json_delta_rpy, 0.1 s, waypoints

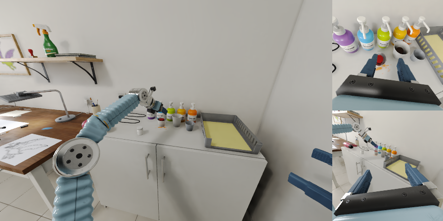R 326 -273 174, 82 57 -7, 56 -76 34, 94. L 703 187 134, 73 -30 -62, -38 -93 1, 56. Camera 63 19 397, 91 19 -36, 21 -98 0

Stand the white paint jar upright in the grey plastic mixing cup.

{"right": {"position": {"x": 0.1, "y": -0.2, "z": 0.0}, "rotation": {"roll": 0.0, "pitch": 0.0, "yaw": -0.1}}, "left": {"position": {"x": -57.9, "y": 78.1, "z": -4.0}, "rotation": {"roll": 0.2, "pitch": 0.8, "yaw": 5.7}}}
